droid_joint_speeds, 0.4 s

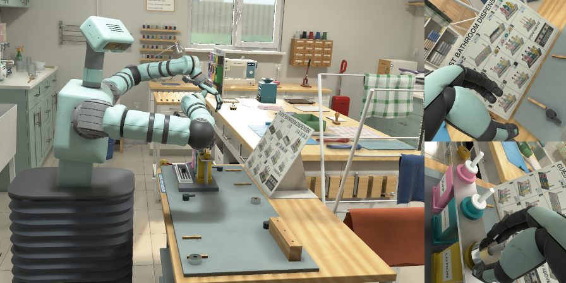R joints 86 28 -64 105 82 -87 75, 447 95 166, 0 0 -100, 71 70 0, 37, tips 13 14 104, 20 63 106, 5 64 106. L joints 66 91 -40 110 114 -79 43, 500 318 274, 1 -1 -100, -94 34 -1, 41, tips 13 -13 104, 20 -66 106, 6 -66 105. Torso joints 249. Base. Camera 156 -1682 631, 17 96 -24, 99 -17 5

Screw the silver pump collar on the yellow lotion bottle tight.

[0.01, -0.01, -0.01, 0.00, 0.00, -0.01, 0.03, 0.81, 0.000, 0.003, 0.000, 0.000, -0.011, 0.000, 0.000, -0.014, 0.000, 0.00, 0.00, 0.00, 0.00, 0.00, 0.00, 0.00, 0.50, 0.000, 0.000, 0.000, 0.000, 0.000, 0.000, 0.000, 0.000, 0.000, 0.000, 0.000, 0.000, 0.000]
